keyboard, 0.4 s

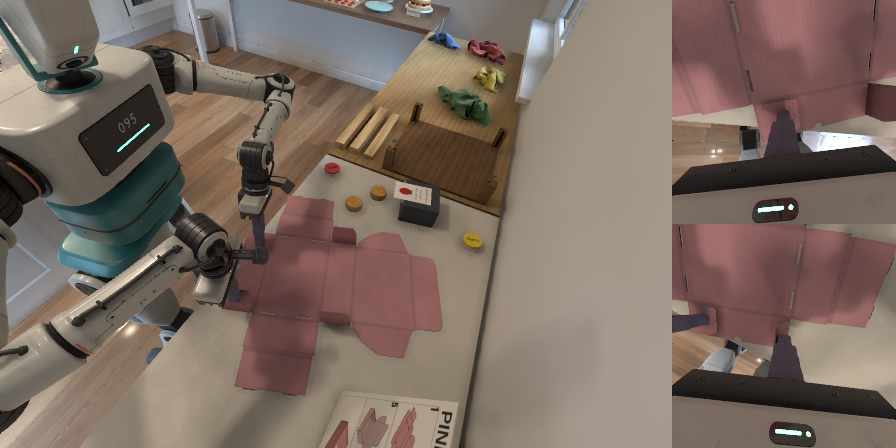R -180 665 324, 1 100 10, -10 10 -99, 0. L -160 718 520, -2 97 -24, -10 -24 -96, 0. Base. Camera 740, 6 77 64, 100 -8 0

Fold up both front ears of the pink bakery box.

R> d3 f39 w38 i7 l1 L> r5 w1
